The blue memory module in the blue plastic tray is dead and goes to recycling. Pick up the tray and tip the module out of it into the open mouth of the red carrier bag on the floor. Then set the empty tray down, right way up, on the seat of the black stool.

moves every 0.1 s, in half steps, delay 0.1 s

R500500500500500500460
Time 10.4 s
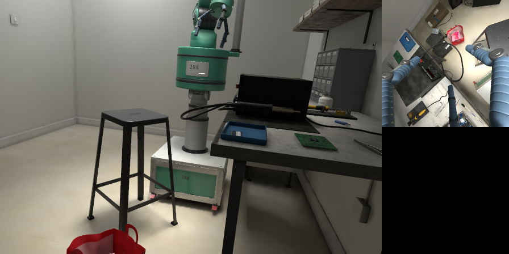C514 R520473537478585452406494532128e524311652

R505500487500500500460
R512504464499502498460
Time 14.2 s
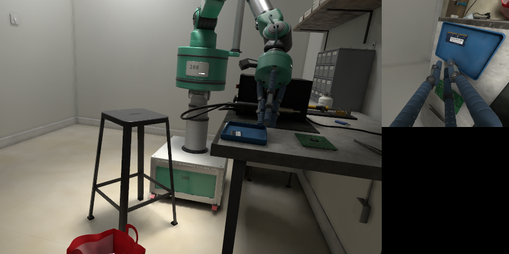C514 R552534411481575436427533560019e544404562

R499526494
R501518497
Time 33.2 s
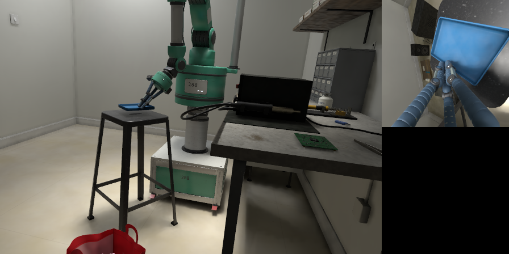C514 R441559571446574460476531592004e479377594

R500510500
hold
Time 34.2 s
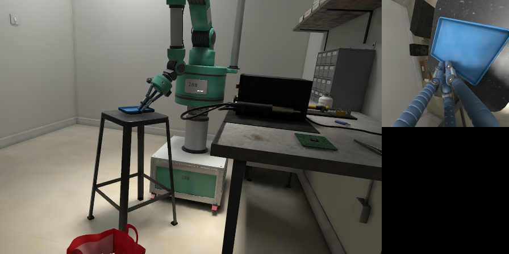C514 R441563571446574461476531592004e478380592

R500508500
R500510500
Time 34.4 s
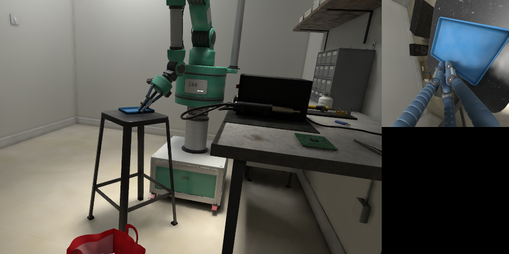C514 R441564571446574461476531592004e478381591

R501510502
R501508502
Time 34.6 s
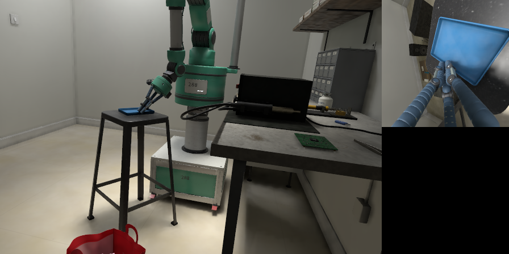C514 R441565571446574461476531592004e478382591

R500508500
R500508500
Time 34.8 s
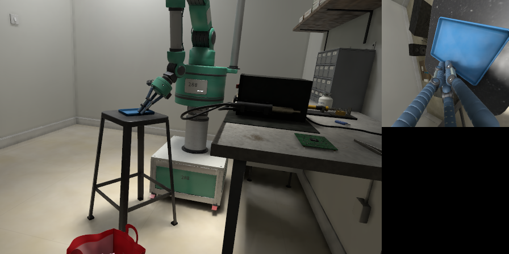C514 R441566571446574461476531592004e477383590

R500508500
R500500500
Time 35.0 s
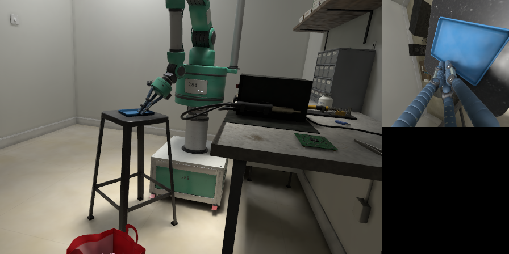C514 R441566571445574460476531592004e477384589

hold
hold
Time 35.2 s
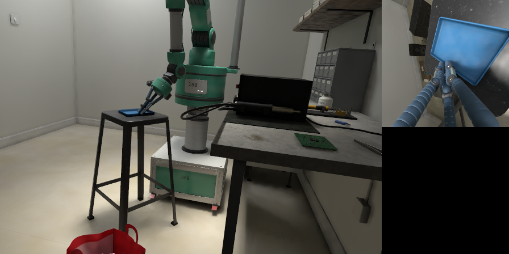C514 R441566571445574460476531592004e477384589

hold
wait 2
R500500500500500500513
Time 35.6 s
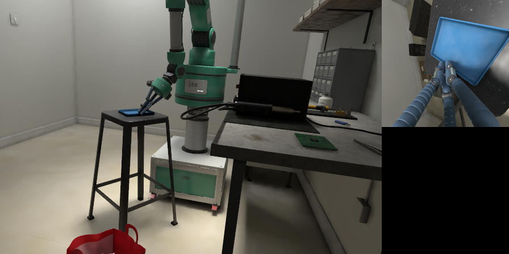C514 R441566571445574460476531592004e477384590

hold
hold
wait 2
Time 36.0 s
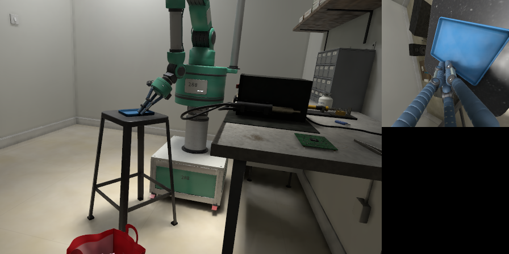C514 R441566571445574460476531592004e477384589

R500500500
hold
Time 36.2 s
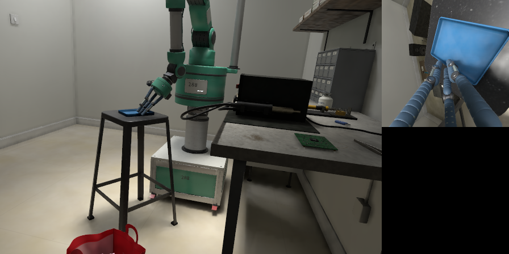C514 R441566571445574460476531592018e477384590

hold
R501486502500500500540
R504470505500500500540
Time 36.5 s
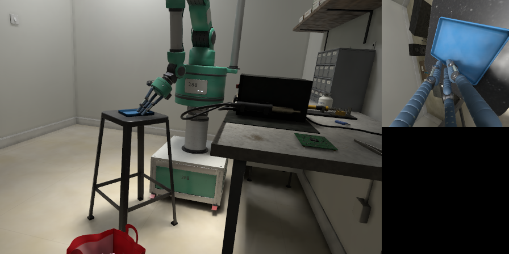C514 R441566571445574460476531592018e477384590

R510452507500500500540
R516442511500500500540
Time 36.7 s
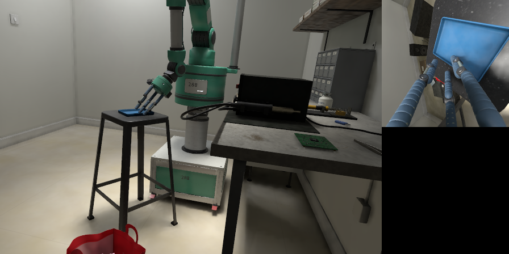C514 R442563572445574460476531592055e478381591

R523426516500500500540
R529418520500500500540
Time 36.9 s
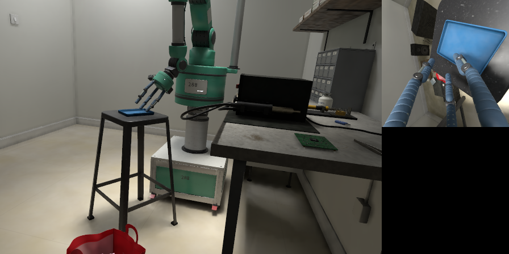C514 R443557573445574460475531592059e481374595

R532416523500500500540
R533422525500500500533
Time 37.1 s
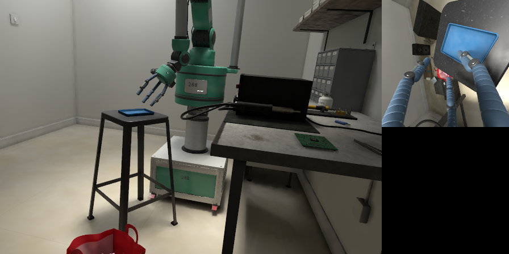C514 R447548575446574460475531592095e486365602

R529434522e546432569
R523448518
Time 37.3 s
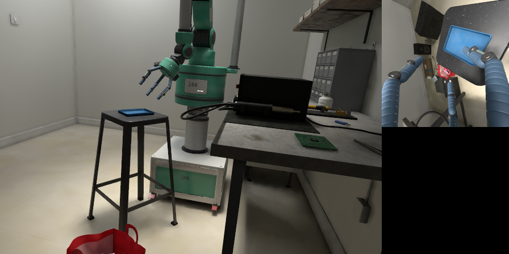C514 R450539578446574460475531592122e491357610

R513472510
R505492502
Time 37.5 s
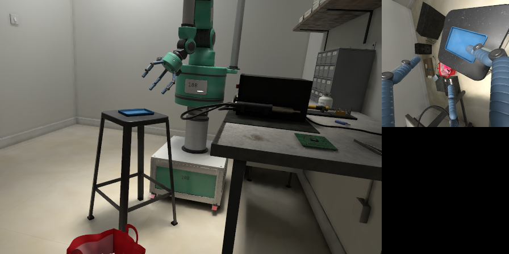C514 R453533580446574460475531592128e495351616

hold
R500500500
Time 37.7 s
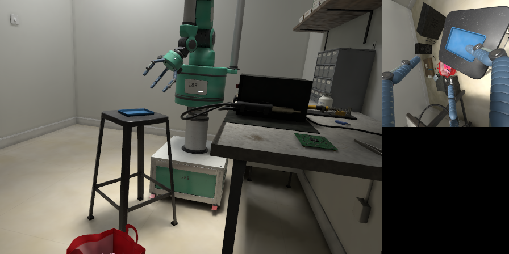C514 R454532580446574460475531592128e496350617

Re502498514
hold
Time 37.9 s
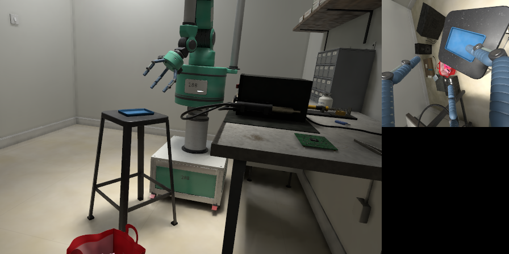C514 R454532580446574460475531592128e496350617

hold
hold
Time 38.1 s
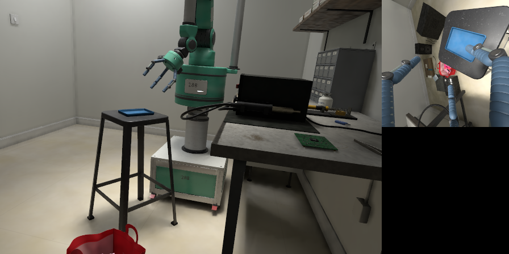C514 R454532580446574460475531592128e497350618

hold
hold
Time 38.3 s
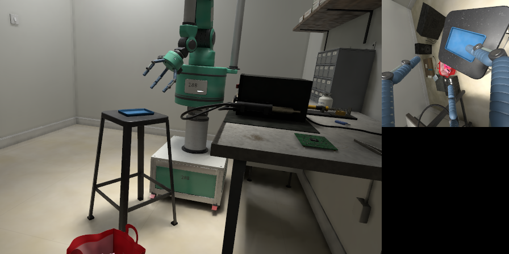C514 R454532580446574460475531592128e497350618

hold
hold
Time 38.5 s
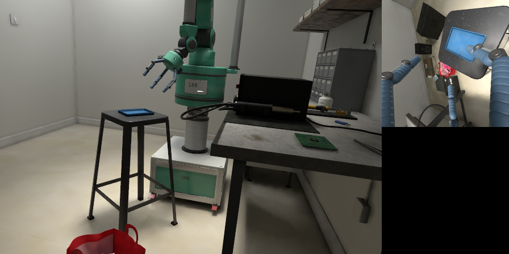C514 R454532580446574460475531592128e497350618

hold
hold
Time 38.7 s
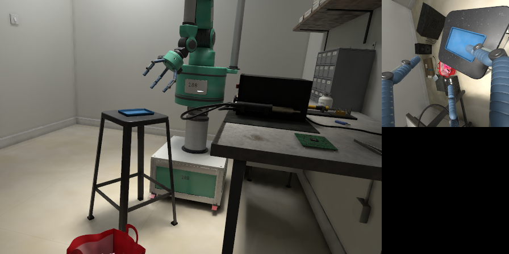C514 R454532580446574460475531592128e497350618

hold
hold
